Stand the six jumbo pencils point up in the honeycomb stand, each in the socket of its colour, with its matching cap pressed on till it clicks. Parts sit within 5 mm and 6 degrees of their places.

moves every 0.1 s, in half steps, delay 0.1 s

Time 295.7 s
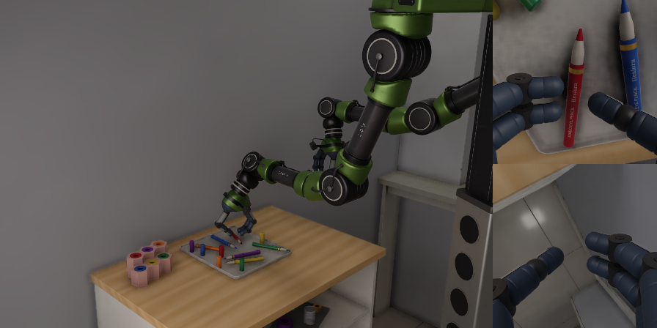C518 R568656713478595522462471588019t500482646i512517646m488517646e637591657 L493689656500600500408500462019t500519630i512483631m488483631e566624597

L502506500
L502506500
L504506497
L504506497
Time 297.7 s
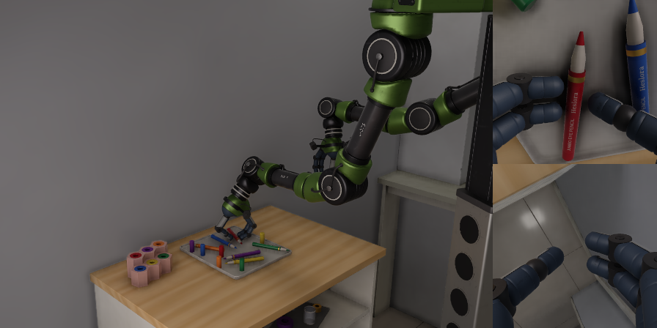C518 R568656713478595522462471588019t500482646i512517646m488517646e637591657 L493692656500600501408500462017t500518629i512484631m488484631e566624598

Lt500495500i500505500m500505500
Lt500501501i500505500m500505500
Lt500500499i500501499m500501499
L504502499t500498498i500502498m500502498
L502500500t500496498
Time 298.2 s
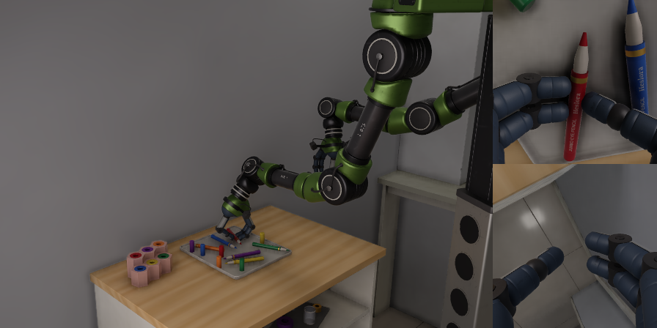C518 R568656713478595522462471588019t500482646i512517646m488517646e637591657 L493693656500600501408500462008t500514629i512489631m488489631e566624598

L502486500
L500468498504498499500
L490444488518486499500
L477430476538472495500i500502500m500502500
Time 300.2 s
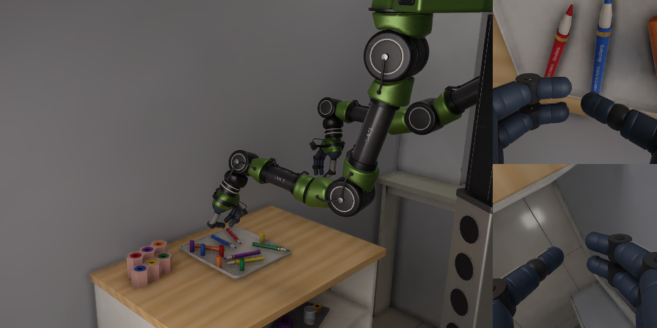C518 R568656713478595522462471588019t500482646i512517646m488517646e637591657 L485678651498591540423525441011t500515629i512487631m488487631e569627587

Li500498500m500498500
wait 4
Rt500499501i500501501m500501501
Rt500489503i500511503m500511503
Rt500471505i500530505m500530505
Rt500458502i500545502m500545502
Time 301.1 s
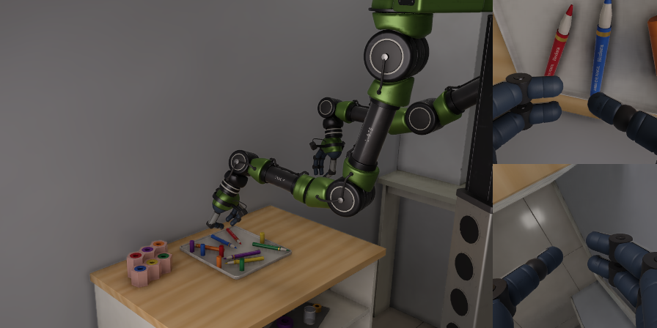C518 R568656713478595522462471588023t500479647i512520648m488520648e637591657 L485678651498591540423525441019t500519629i512483631m488483631e569627587

Rt500458498i500545497m500545497
Rt500469495i500531495m500531495
Rt500482496
hold
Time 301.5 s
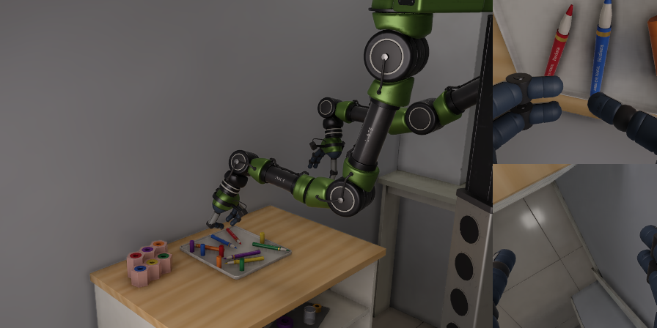C518 R568656713478595522462471588117t500433648i512568649m488568649e637591657 L485678651498591540423525441019t500519629i512483631m488483631e569627587

Rt500497499
L504496501498502500500
L513492506494508503500
L523486512485516505500
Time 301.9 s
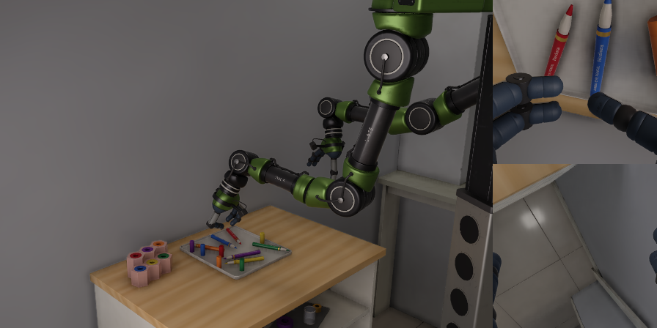C518 R568656713478595522462471588126t500425646i512573647m488573647e637591657 L485678651499592540423524441019t500519629i512483631m488483631e569627587

L530484519469528508500
L533482522452534507500
L528486521444536507500
L523494516448532504500
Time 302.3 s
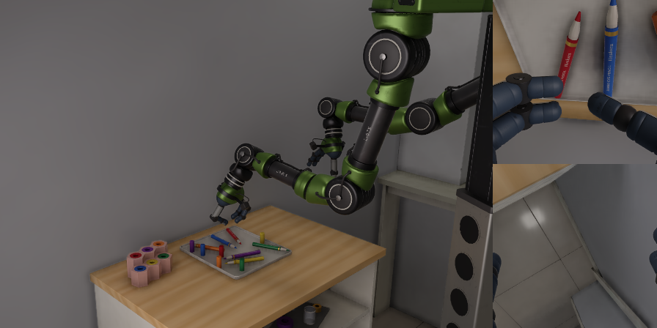C518 R568656713478595522462471588126t500425646i512573647m488573647e637591657 L489676653500597525415513449019t500519629i512483631m488483631e569626590

L514508510464520503500
L509518502482510501500
hold
hold
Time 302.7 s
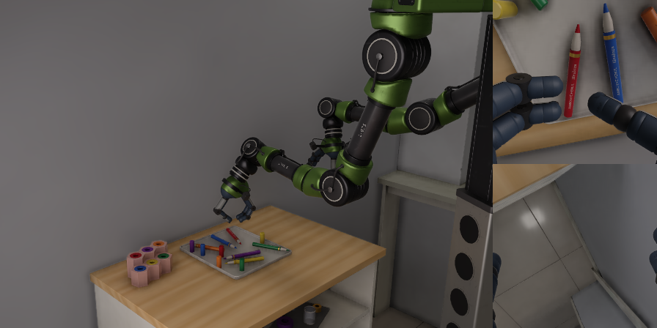C518 R568656713478595522462471588126t500425646i512573647m488573647e637591657 L492677655500600501408500461019t500519629i512483631m488483631e566624597

hold
hold
hold
L502514502500502498500
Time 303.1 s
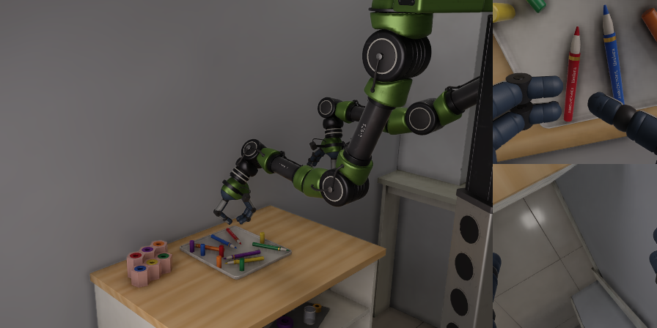C518 R568656713478595522462471588126t500425646i512573647m488573647e637591657 L492678655500600500408500461019t500519629i512483631m488483631e566624597

L503528504
L503544504
L502552502
L502550500
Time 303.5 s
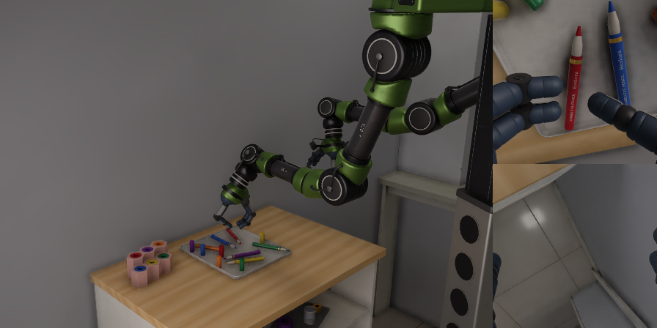C518 R568656713478595522462471588126t500425646i512573647m488573647e637591657 L492684656501600500408501462019t500519629i512483631m488483631e566624597

L502542500
L502530500
L504522497
L502514498
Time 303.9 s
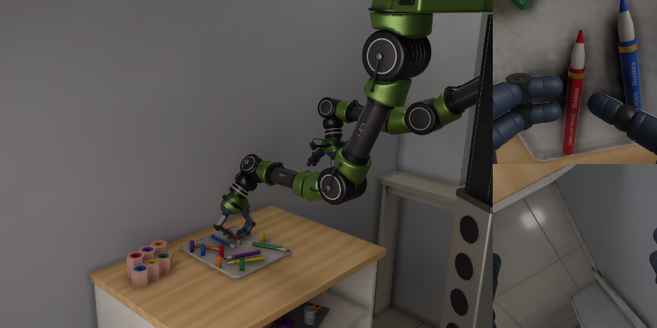C518 R568656713478595522462471588126t500425646i512573647m488573647e637591657 L492692656501600500408501462019t500519629i512483631m488483631e565623598

L502508498
L502504500
hold
hold
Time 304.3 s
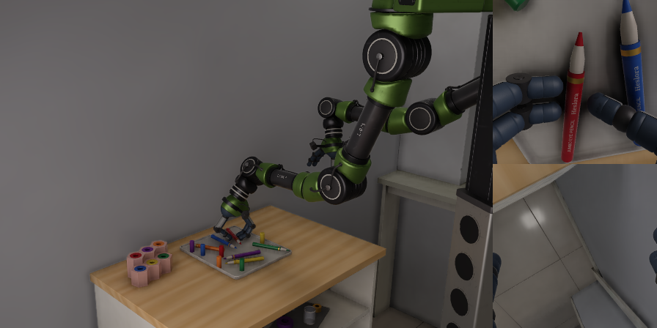C518 R568656713478595522462471588126t500425646i512573647m488573647e637591657 L492693656500600500408500462019t500518629i512483631m488483631e565623598

Lt500497501i500505500m500505500
Lt500496501
Li500505500m500505500
Lt500496501i500505500m500505500
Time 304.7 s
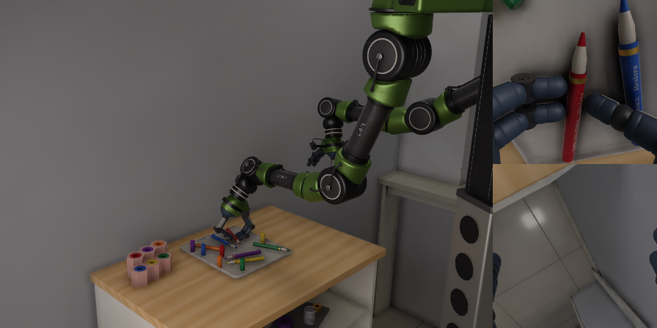C518 R568656713478595522462471588126t500425646i512573647m488573647e637591657 L492693656500600500408500462012t500515629i512486631m488486631e565623598

Lt500496501i500505500m500505500
Lt500501501i500501500m500501500
L504502497t500499499i500501498m500502498
Lt500497498i500503498
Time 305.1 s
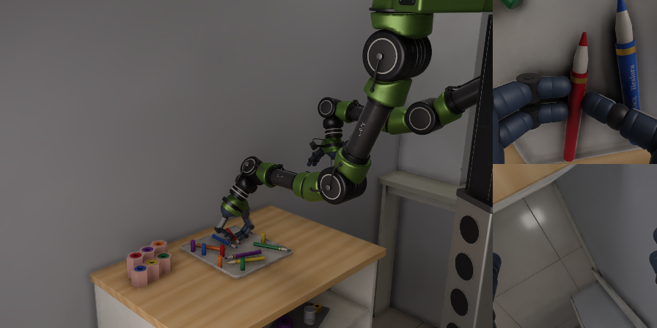C518 R568656713478595522462470588126t500425646i512573647m488573647e637591657 L492693656500600500408500462008t500514629i512489632m488488632e565623598

Lt500497498i500503498m500503498
hold
hold
L504482497
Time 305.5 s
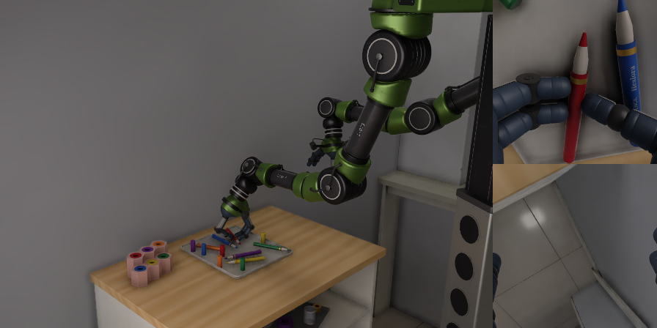C518 R568656713478595522462471588126t500425646i512573647m488573647e637591657 L492693656500600500408500462007t500513628i512489630m488489630e565623598

L504462497502500500500
L499432496513492495500
L496420491531480490500
L491438485550466484500
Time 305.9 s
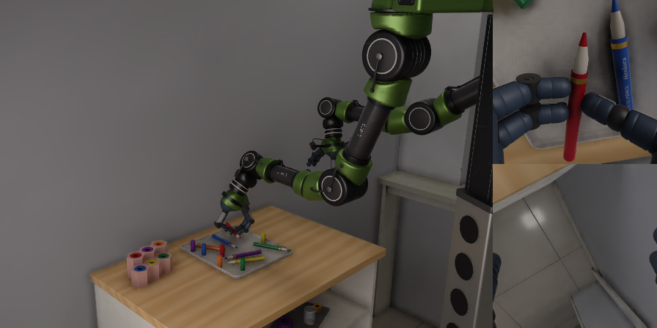C518 R568656713478595522462471588126t500425646i512573647m488573647e637591657 L492686656502600504409503460007t500513628i512489630m488489630e566624597

L488468482566456481500
L485490485574448480500
L483492487576446480500
L480486492573444478500
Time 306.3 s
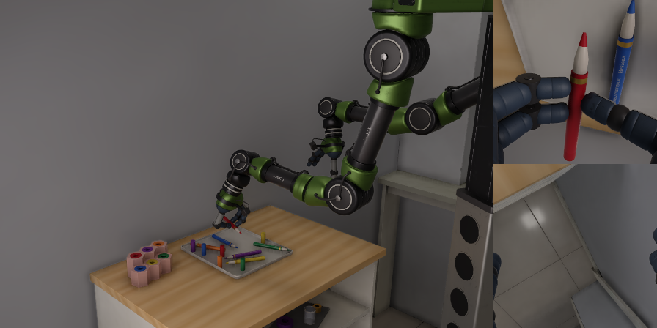C518 R568656713478595522462471588126t500425646i512573647m488573647e637591657 L490680654506590543424532444007t500513628i512489630m488489630e568626588

L480478492573444478500
R504498499 L476470490573442476500
L473464489573442476500
L469456488572442474500
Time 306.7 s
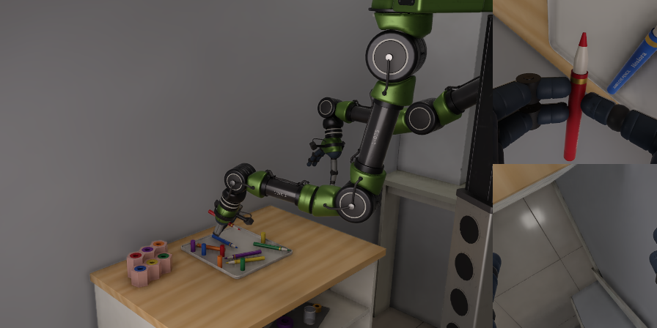C518 R568656713478595522462471588126t500425646i512573647m488573647e637591657 L485676654495562578451567444007t500513628i512489630m488489630e573628581

L466454484572442472500
L462450481570442470500
L461452475569442469500
L458452471569444469500
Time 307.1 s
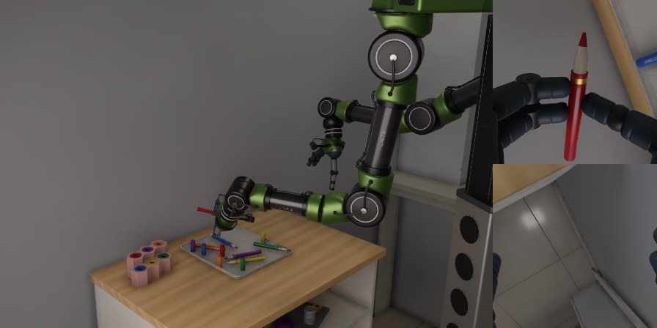C518 R568656713478595522462471588126t500425646i512573647m488573647e637591657 L478667651472528592481592467007t500513628i512489630m488489630e578629577

L457458465571446466500
L454460460571446464500
L450466452570448460500
L449470447570448460500
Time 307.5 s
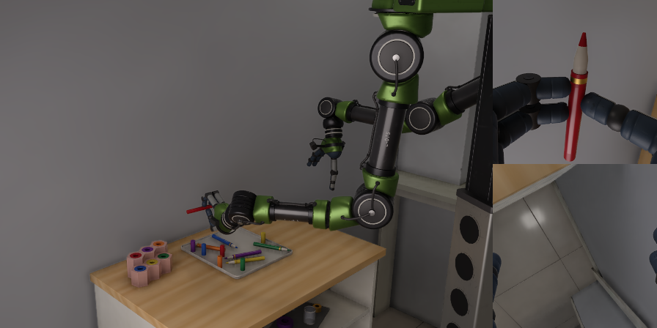C518 R568656713478595522462471588126t500425646i512573647m488573647e637591657 L468658644441496581510599512007t500513628i512489630m488489630e582629575

L446476441569450458500
L445482435571450458500
L442484432571452458500
L440486428572452460500
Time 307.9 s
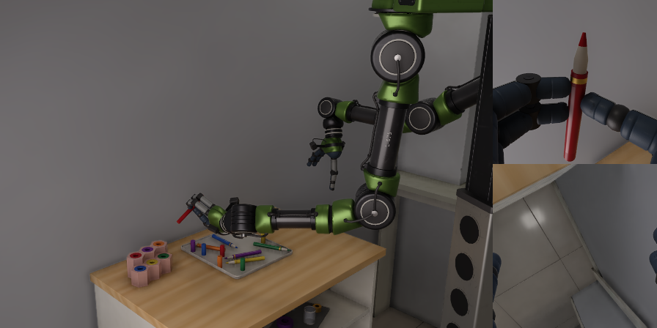C518 R568656713478595522462471588126t500425646i512573647m488573647e637591657 L459655634420485558522583551007t500513628i512489630m488489630e582629574

L437486424572454460500
L430484422574456461500
L424480421576456463500
L411472415575458467500
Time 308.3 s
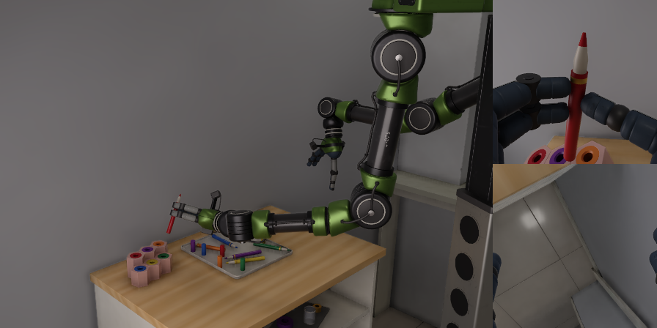C518 R568656713478595522462471588126t500425646i512573647m488573647e637591657 L446653621404488527519546587007t500513628i512489630m488489630e580629575

L402466413570460470500
L400466415555468479500
L412474425539474489500
L443490448522484496500
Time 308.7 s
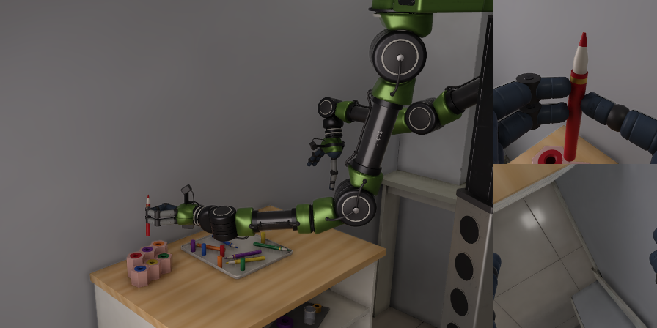C518 R568656713478595522462471588126t500425646i512573647m488573647e637591657 L429648605400499502502507600007t500513628i512489630m488489630e570628576

L472504471
L494508491
L502504498
hold
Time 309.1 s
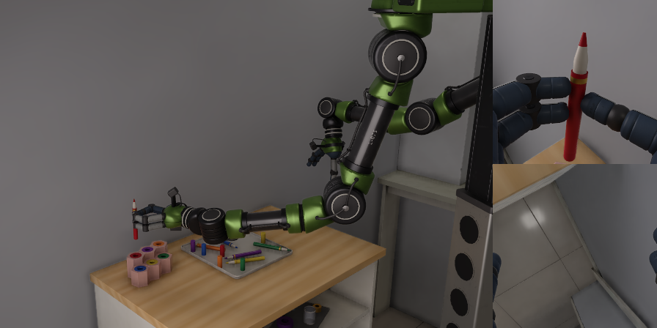C518 R568656713478595522462471588126t500425646i512573647m488573647e637591657 L423649600400500497497500600007t500513628i512489630m488489630e563626575

hold
hold
L501506496
L501518494
L500532492
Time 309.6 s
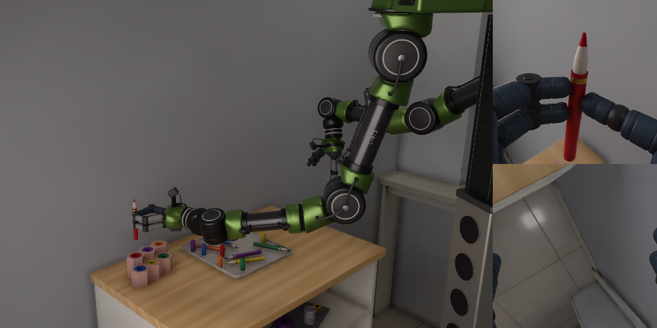C518 R568656713478595522462471588126t500425646i512573647m488573647e637591657 L423649600400500497497500600007t500513628i512489630m488489630e563626576

L500540492
L501542494
L503540495
L504532497
